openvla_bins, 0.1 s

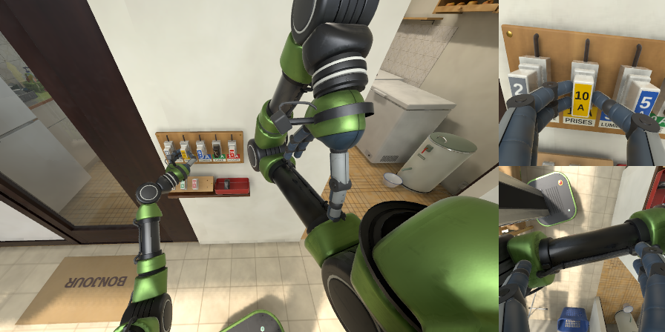R 111 20 303, -2 74 68, -23 -66 71, 126, tips 0 -75 146, 12 74 147, -12 74 147. L -286 -55 732, -7 -67 74, 100 -5 5, 21, tips 0 20 144, 12 -19 146, -12 -19 146. Base. Camera 1530, 0 -74 -67

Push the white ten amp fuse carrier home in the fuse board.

128 128 128 128 128 128 255 128 128 128 128 128 128 128 128 128 128 128 128 128 128 128 65 128 130 128 128 126 128 128 126 128 128 128 128
